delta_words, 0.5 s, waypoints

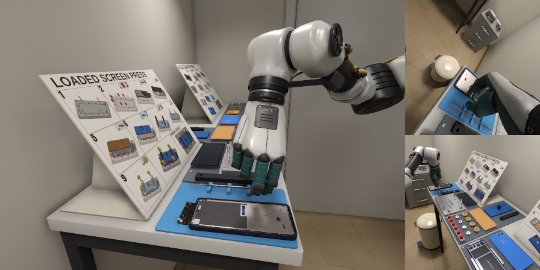R 91 199 328, -11 97 24, -23 21 -95, 10, tips 15 34 124, 23 60 125, 6 60 125, -10 40 66, -22 39 59. Base. Camera 240, -2 31 95, 100 6 0

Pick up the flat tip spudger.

R right 13 down 19 away 28 tipnear 2 cw 2 tipright 11 open 1t500500500i500500500m500500500r500500500l500500500 B500500500
